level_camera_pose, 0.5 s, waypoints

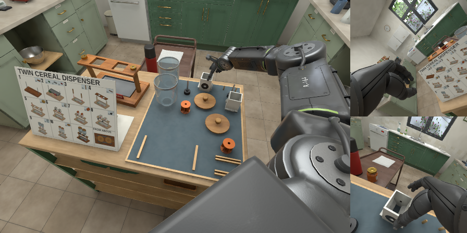R 185 524 694, -33 94 11, 33 0 94, 80, tips 12 -7 104, 20 86 105, 5 85 105, -8 34 55, -18 33 50. L -557 180 185, -10 93 36, 1 36 -93, 16, tips 13 -25 105, 20 -53 105, 5 -54 106, -8 -34 55, -18 -33 50. Base. Head -33 52. Camera 635, 0 79 61, 100 0 0
R546631424467594511533500594080t500500500i500500500m500500500r500500500l500500500 L361545296490593536501536407016t500500500i500500500m500500500r500500500l500500500 B500500500 E500500

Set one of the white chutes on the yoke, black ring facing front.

R543639425468594511533500594080 L361545296490593536501536407017
